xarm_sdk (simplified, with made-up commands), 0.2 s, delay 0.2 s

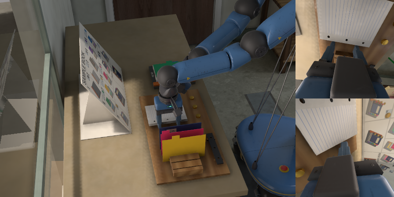R 688 158 38, 64 6 -76, 77 0 64, 0. L 688 294 35, 0 -3 -100, -100 -1 0, 60. Base. Camera 877 1413 1109, -8 -76 -64, -99 14 -5
right.set_servo_cartesian([688.0, 157.6, 38.2, 140.0, -2.4, 92.3])
right.set_gripper_position(0)
left.set_servo_cartesian([688.1, 293.7, 34.8, 179.8, -1.8, -89.6])
left.set_gripper_position(542)
base.move(0.0, 0.0, 0.0)

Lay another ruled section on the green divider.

right.set_servo_cartesian([687.6, 163.8, 38.6, 140.0, -2.5, 92.3])
left.set_servo_cartesian([687.9, 288.6, 35.1, 180.0, -2.1, -90.0])
base.move(0.0, -0.1, 0.0)
